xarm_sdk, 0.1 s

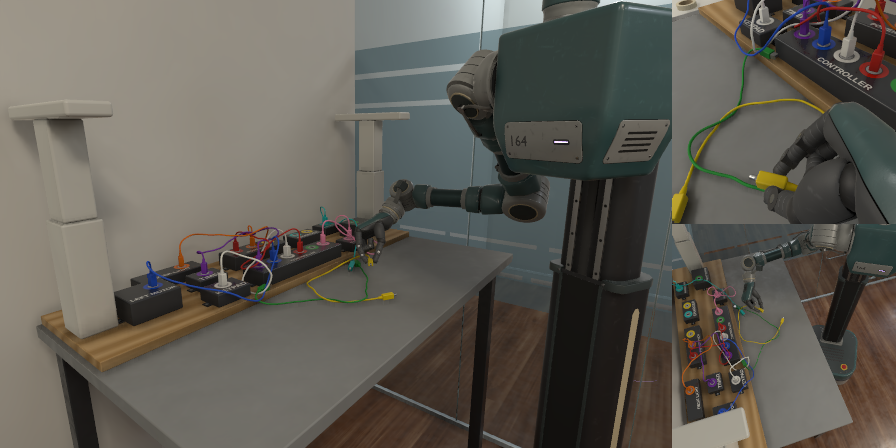R 151 -437 64, 25 58 -77, 91 -41 -2, 2, tips 15 35 124, 16 59 126, 7 44 64, -10 41 57, -22 41 52. Base. Camera 621 471 402, -37 -90 -23, -92 38 -1
arm.set_servo_cartesian([151.3, -436.7, 64.2, -178.6, -39.3, 64.7])
arm.set_gripper_position(14)
arm.move_thumb(15.3, 34.8, 124.4)
arm.move_index(15.7, 58.6, 125.5)
arm.move_middle(6.8, 44.1, 64.3)
arm.move_ring(-10.1, 41.4, 57.1)
arm.move_little(-21.6, 41.4, 51.9)
base.move(0.0, 0.0, 0.0)

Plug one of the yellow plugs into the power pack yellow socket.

arm.set_servo_cartesian([152.1, -436.9, 70.8, -178.6, -39.5, 64.8])
arm.set_gripper_position(0)
arm.move_thumb(15.6, 41.4, 122.3)
arm.move_index(16.8, 52.2, 123.4)
arm.move_middle(6.8, 44.2, 65.5)
arm.move_ring(-10.1, 42.4, 58.1)
arm.move_little(-21.6, 41.4, 52.9)
base.move(-0.1, 0.0, 0.0)
